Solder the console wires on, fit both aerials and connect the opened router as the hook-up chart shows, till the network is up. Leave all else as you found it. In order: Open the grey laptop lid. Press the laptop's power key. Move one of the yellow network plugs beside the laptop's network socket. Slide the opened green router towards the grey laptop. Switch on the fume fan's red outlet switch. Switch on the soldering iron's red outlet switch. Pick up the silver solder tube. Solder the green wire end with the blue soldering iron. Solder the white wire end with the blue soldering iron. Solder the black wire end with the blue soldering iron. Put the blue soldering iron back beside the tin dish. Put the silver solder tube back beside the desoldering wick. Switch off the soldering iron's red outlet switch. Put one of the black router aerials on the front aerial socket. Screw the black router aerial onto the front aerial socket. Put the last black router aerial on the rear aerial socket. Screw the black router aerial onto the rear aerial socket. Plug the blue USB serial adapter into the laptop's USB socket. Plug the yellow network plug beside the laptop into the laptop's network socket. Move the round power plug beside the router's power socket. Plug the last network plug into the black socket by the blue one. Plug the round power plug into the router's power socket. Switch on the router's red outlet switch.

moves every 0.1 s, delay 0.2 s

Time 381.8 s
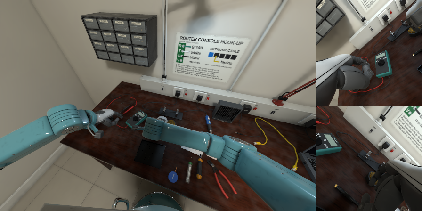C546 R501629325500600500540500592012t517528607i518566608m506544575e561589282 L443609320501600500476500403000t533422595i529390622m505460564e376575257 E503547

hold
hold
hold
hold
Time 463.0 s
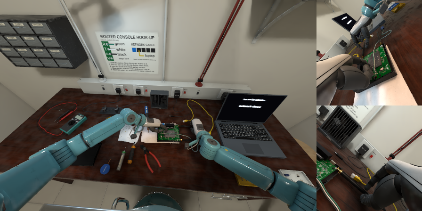C546 R554639339502588547505453588003t515533624i516561626m507542572e606592247 L499641331514599504405515474000t533422595i529390621m505460564e416590277 E503547

Rm499501501
Rm499501501
hold
Rt501498500
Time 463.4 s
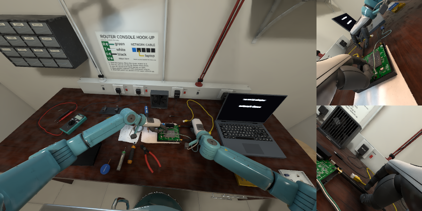C546 R554639339502588547505453588003t515534624i516561626m506543573e606592247 L499641331514599504405515474000t533422595i529390621m505460564e416590277 E503547

hold
Rt500505500i500495500
R500501501500499500500t500504500
Rt500504500i501494500
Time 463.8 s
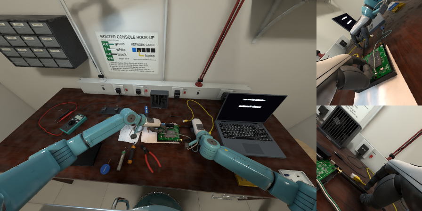C546 R554639339502588547505453588003t515534624i516561626m506543574e606592247 L499641331514599504405515474000t533422595i529390621m505460564e416590277 E503547

R500500502500499500500t500505500i501494500
Rt500504499i501495498
R500501501t501513495i502487494m500500498 Li499502500
R501501502493500500500t503521491i504479490m501500497
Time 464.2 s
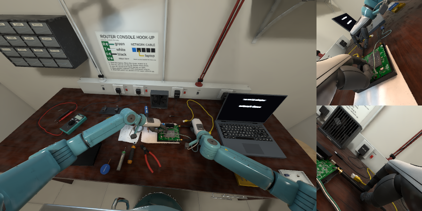C546 R554639339502588547504453588000t515537625i516556627m506544574e607592247 L499641331514599504405515474000t533422595i529390621m505460564e416590277 E503547

R501500505479500501500t503523490i504478489
R501499507468500501500i504478490m500500497
R501500508460500501500m500500497 Li500504501
R501501509456500501500m500500497
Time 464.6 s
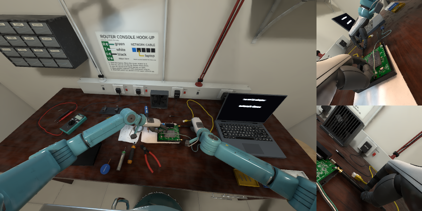C546 R554640340501596529504471596000t516539624i516554625m507544571e607587256 L499641331514599504405515474000t533422595i529390621m505460564e416590277 E503547

R500501508457500502500m500500497 Li500503502
R500502507460500502500
R500502506466500502500m500500497
R499501504474499501500 Li499504502
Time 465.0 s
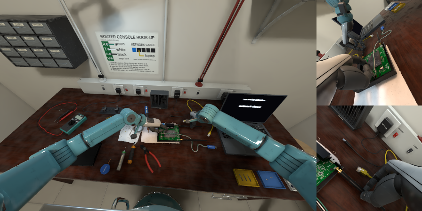C546 R555640341499595470504530595000t516539624i517554625m506544568e596579276 L499641331514599504405515474000t533422595i529390621m505460564e416590277 E503547

R499502503481500501500m500500497
R500502503484500500500
R500502503484500500500 Li499503501
R499502502486500500500m500501498 Li499502501
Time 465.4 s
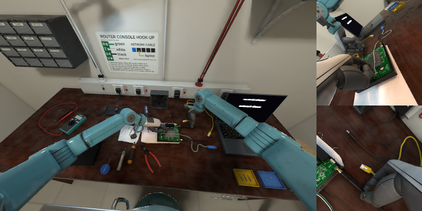C546 R554640341497578438503562578000t516539624i517554625m506544565e581573287 L499641331514599504405515474000t533422595i529390622m505460564e416590277 E503547

R499501500492500500500
Li499502500
Li500501500
Li500501500
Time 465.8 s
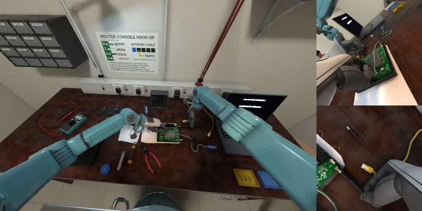C547 R554640341497567426502574567000t516539624i517554625m506545562e566566293 L499641331515599504405515474000t533422595i529390622m505460564e416590277 E503547

Li500502500
hold
Rt501512496i501490496
R500500500t500501500i500500501 Li499503501
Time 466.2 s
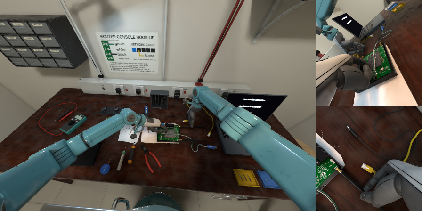C546 R554640341497567426503574567000t516539624i517554625m506545562e567566293 L499641331514599504405515474000t533422595i529391621m505460564e416590277 E503547

R500500500503500500500t500499500i500501500 Li499502501
R500499499507500500500t500498500i500501500
R501499497511500500500t500498500i500501499
R500499497512500500500t500498499i500503499 Li500504502
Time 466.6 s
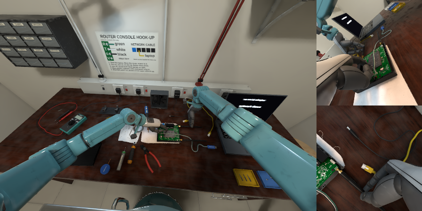C546 R554640341497570428503572570000t516537625i517556626m506545562e574570291 L499641331514599504405515474000t533422595i529390621m505460564e416590277 E503547

R500500498512500500500t500497499i500503499
R500499498512500500500i500503500 Li500503502
R500499498513500499500m500500501 Li500502501
R500500498516500499500t500499501i499501501m500499505
